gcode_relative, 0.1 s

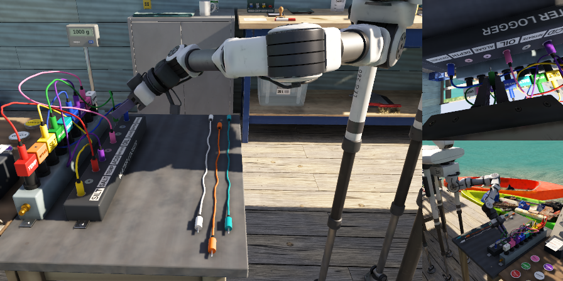R 836 -215 108, 75 -26 -60, 33 94 0, 13. Base. Camera 862 699 479, -26 -85 -46, -95 30 -1

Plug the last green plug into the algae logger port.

G91 G1 X0.4 Y-0.1 Z-1.3 A0.0 B0.0 C0.0 S6.6
